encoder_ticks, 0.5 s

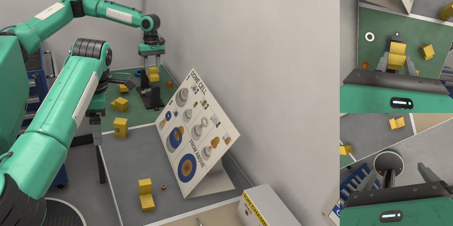R joints 118 53 -86 123 -61 102 -107, 421 -219 315, 0 0 -100, 0 -100 0, 110. L joints 111 56 -110 92 112 -77 -46, 630 332 172, 5 -25 -97, -98 -21 1, 40. Torso joints 633. Camera 483 -848 834, 16 78 -60, 99 -15 7
3395,2654,1067,3442,1354,3214,832,110,3306,2687,799,3095,3321,1175,1530,40,633

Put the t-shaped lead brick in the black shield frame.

3395,2655,1067,3444,1354,3214,832,110,3263,2684,771,3104,3298,1243,1525,0,634
